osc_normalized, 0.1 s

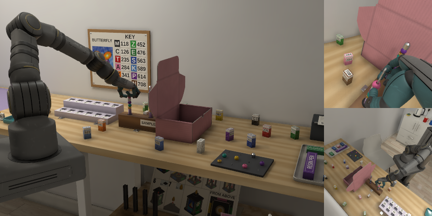R 519 253 125, 31 29 -90, 69 -73 0, 11, tips 14 23 91, 14 56 91, 5 37 62. Base. Camera -170 -1005 498, 54 80 -28, 83 -56 -1

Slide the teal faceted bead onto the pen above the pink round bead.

[-0.046, -0.046, 0.045, -0.002, 0.000, -0.014, 0.65, 0.000, 0.000, 0.000, 0.000, 0.000, 0.000, 0.000, 0.000, 0.000, 0.000, 0.000, 0.000]
